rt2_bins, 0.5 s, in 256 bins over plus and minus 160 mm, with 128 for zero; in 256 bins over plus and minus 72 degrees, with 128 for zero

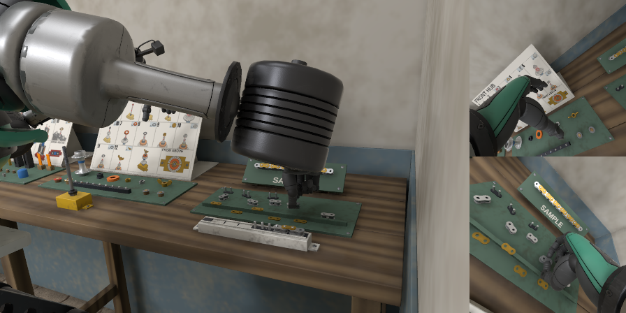R 532 -375 24, 0 -1 -100, 99 13 0, 1, tips 18 35 106, 19 58 107, 6 43 68, -9 40 61, -21 39 55. L 590 24 223, 0 0 -100, -100 0 0, 96, tips 15 12 123, 21 -106 124, 4 -106 125, -13 -107 122, -28 -104 102. Base. Camera -210 -598 370, 86 43 -28, 43 -90 -6

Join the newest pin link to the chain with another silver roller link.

0 71 133 146 128 128 119 255 129 129 128 128 126 128 128 129 126 128 129 125 128 129 127 128 128 128 128 128 128 0 128 128 128 128 128 128 128 128 128 128 128 128 128 128 128 128 128 128
